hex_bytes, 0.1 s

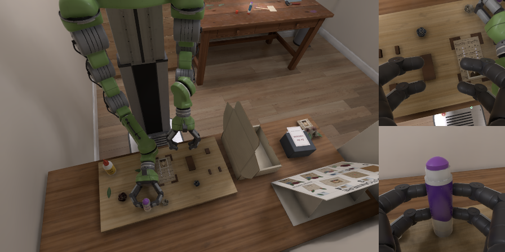R -121 822 175, 8 8 -99, -100 0 -8, 24, tips 18 -22 130, 18 18 130, -18 19 129, -18 -20 129. L 16 745 402, 3 84 -55, -100 0 -6, 43, tips 18 30 131, 18 -30 131, -18 -30 131, -18 30 131. Base. Camera 899, 5 82 57, 100 -6 0

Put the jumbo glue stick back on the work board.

800800800800800800ECE8007EF80A80082181580082781A8007D181B800800800800800800A4880081A8138007DB8208007DF81980082481F800800800
